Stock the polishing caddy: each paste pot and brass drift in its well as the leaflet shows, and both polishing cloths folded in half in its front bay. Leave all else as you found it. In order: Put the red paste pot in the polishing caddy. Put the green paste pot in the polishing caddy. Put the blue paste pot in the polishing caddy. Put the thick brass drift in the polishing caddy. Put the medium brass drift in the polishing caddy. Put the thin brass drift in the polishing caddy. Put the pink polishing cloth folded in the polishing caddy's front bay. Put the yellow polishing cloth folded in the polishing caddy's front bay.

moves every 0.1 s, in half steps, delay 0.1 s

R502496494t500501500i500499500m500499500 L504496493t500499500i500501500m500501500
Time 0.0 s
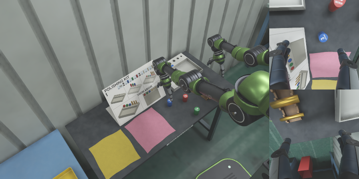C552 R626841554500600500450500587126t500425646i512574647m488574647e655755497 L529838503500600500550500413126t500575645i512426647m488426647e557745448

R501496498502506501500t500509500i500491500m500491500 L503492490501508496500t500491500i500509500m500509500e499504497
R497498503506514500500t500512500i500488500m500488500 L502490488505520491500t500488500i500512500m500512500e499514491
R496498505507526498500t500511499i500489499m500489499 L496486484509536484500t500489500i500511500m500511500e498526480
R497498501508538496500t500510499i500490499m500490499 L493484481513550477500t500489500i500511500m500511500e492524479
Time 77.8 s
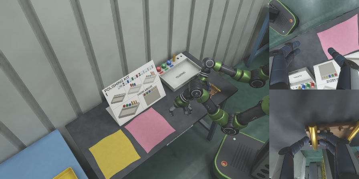C552 R602861515520594473580500560026t500478645i512521646m488521647e685829517 L547819448500600500401500487075t500547646i512454647m488454647e620826429

Rt500505500i500495500m500494500
Rt500505500i500495500m500494500
Rt500505500i500495500m500494500
Rt500501500i500499500m500498500
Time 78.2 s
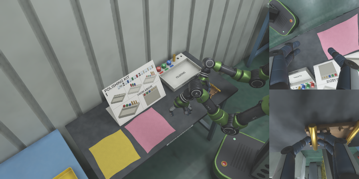C552 R602862515520594473580500560016t500483646i512516647m488516647e685829517 L547819448500600500401500487075t500547646i512454647m488454647e620826429

Rt500506497i500496498m500494497
Rt500512494i500491496m500490495
Rt500517492i500488495m500487494
Rt500516493
Rt500515494m500487495
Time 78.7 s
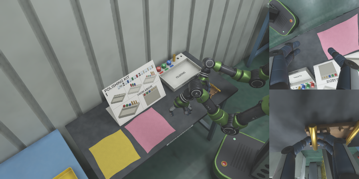C552 R602862515520594473580500560012t500485645i512514646m488514647e685829517 L547819448500600500401500487075t500547646i512454647m488454647e620826429

hold
hold
R503472500
R501446501501498501500
R496410513508494511500
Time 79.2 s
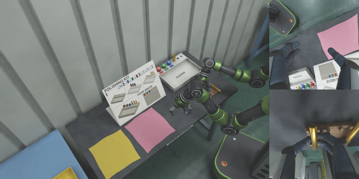C552 R602860515520594473580500560011t500485645i512514646m488514647e685829517 L547819448500600500401500487075t500547646i512454647m488454647e620826429

R490390530517490526500
R480388559525484540500
R470396586531480548500
R461414609534480551500
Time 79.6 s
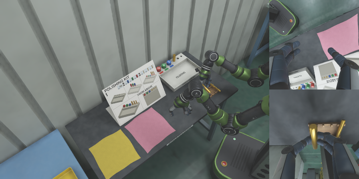C552 R599845520508598482576505565011t500485645i512514646m488514647e683828518 L547819448500600500401500487075t500547646i512454647m488454647e620826429

R454430621534480551500
R451442630534480548500
R449450633534480548500
R450456634534480548500
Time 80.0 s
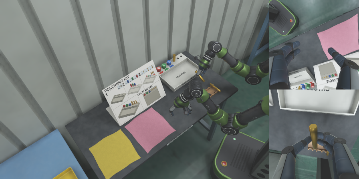C552 R592834539483598500566512574011t500485645i512514646m488514647e681827523 L547819448500600500401500487075t500547646i512454647m488454647e620826429

R450462637531482548500
R450466637531482548500
R448470638531482548500
R447474640534482548500
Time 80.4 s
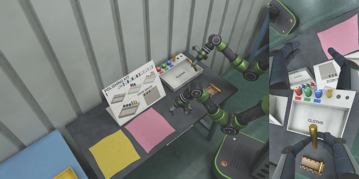C552 R583829561458590512554514583011t500485645i512514646m488514647e680825529 L547819448500600500401500487075t500547646i512454647m488454647e620826429

R447478640534480548500
R448486641534480551500
R448494641535480552500
R450512637537478557500
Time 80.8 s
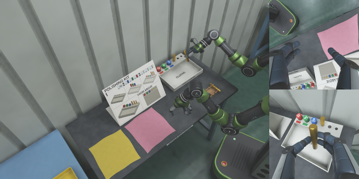C552 R574826580438576520543512590011t500485645i512514646m488514647e679822537 L547819448500600500401500487075t500547646i512454647m488454647e620826429

R451530630538478558500
R464558603535480555500
R476580572529484547500
R489588540520490531500
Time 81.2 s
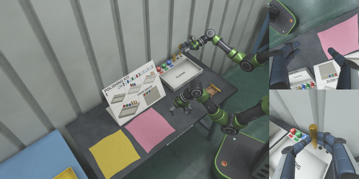C552 R565830602414546523528504596011t500485645i512514646m488514647e678819545 L547819448500600500401500487075t500547646i512454647m488454647e620826429

R497582517t500513495i500487495m500487495
R501556504
R503530497
hold
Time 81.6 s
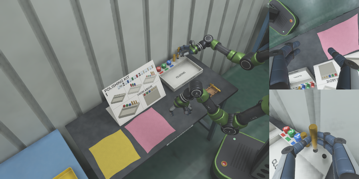C552 R564842606409536523524500597011t500485645i512514646m488514647e679817547 L547819448500600500401500487075t500547646i512454647m488454647e620826429

hold
hold
hold
hold
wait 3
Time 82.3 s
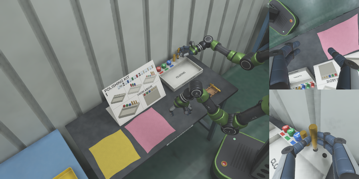C552 R564843606409536523524500597011t500485645i512514646m488514647e679817547 L547819448500600500401500487075t500547646i512454647m488454647e620826429

hold
R501496496503500497500
R501496496503500492500
R500496494504500490500
R500498497
R501502499501500496500
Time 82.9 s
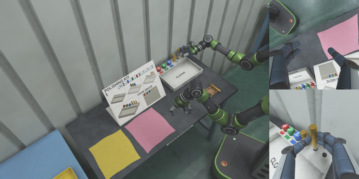C552 R564843605411538523524498597011t500485645i512514646m488514647e678817547 L547819448500600500401500487075t500547646i512454647m488454647e620826429

R501506499
R503510500
R501510499
R501512499
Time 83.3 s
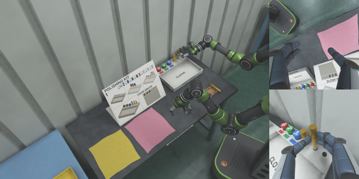C552 R564844605411540523524497597011t500485645i512514646m488514647e678817547 L547819448500600500401500487075t500547646i512454647m488454647e620826429

R503512497
R503514497
R503514497
R501514499
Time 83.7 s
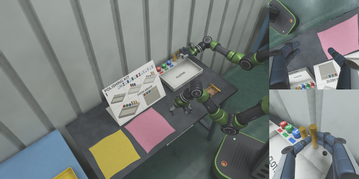C552 R564847605411540523524497597011t500485645i512514646m488514647e678817547 L547819448500600500401500487075t500547646i512454647m488454647e620826429

R501512499
R501512499
R501512499
R503514500
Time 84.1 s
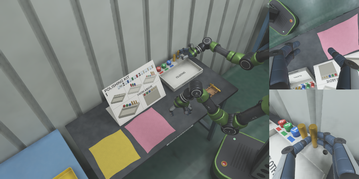C552 R564849605411540523524497597011t500485645i512514646m488514647e678817547 L547819448500600500401500487075t500547646i512454647m488454647e620826429

R504514499
R504514499
R503512497
R501510499
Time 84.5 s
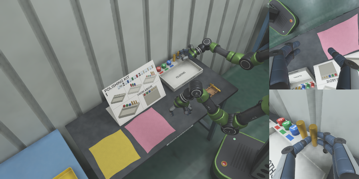C552 R564851605411540523524497597011t500485645i512514646m488514647e678817548 L547819448500600500401500487075t500547646i512454647m488454647e620826429

R501506499
hold
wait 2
Rt500507498i500493498m500493498
Rt500499500i500499500m500499500
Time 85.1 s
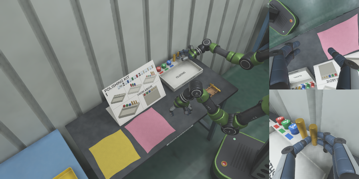C552 R564853605411540523524497597011t500485645i512514646m488514647e677817548 L547819448500600500401500487075t500547646i512454647m488454647e620826429

Rt500499500i500501500m500501500
Rt500498500i500503500m500503500
Rt500497500i500504500m500504500
Rt500495500i500505500m500506500
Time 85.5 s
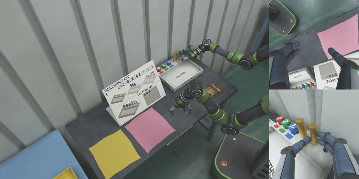C552 R564853605411540523524497597017t500483645i512517647m488516647e677817548 L547819448500600500401500487075t500547646i512454647m488454647e620826429

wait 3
Ri500501500
hold
hold
R523486492499502499500t500501499i500498499m500498499
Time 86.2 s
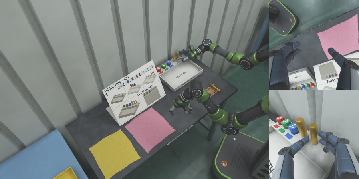C552 R564853605411540523524497597026t500478645i512521647m488522647e677817548 L547819448500600500401500487075t500547646i512454647m488454647e620826429

R545472483496504493500t500506498i500494498m500494498
R575458465487510482500t500502499i500498499m500498499
R594448447479514467500t500506499i500495499m500495499
R601446425472520457500t500510497i500492498m500492498
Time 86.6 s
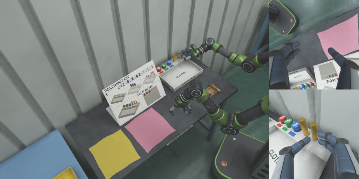C552 R571849603414545524527499596019t500481644i512518646m488518646e682820544 L547819448500600500401500487075t500547646i512454647m488454647e620826429

R598450408466522452500t500510497i500492498m500491498
R592456394466524452500t500494503i500504502m500504502
R588462384466524452500
R585466382468522453500m500507502
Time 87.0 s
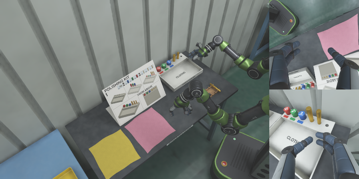C552 R586843589431568524539507592012t500485644i512514646m488514646e690827534 L547819448500600500401500487075t500547646i512454647m488454647e620826429

R581470377468522453500
R580474376469520455500t500499500
R575476374469520455500i500501500
R574480373471520453500
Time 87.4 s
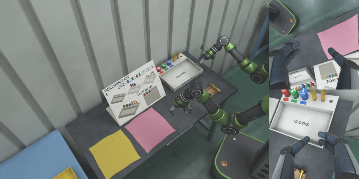C552 R599838570452586518551511585021t500480646i512518647m488519647e694830527 L547819448500600500401500487075t500547646i512454647m488454647e620826429

R574482373471522453500
R573488372468522450500
R571492373465524450500
R568504379463526446500
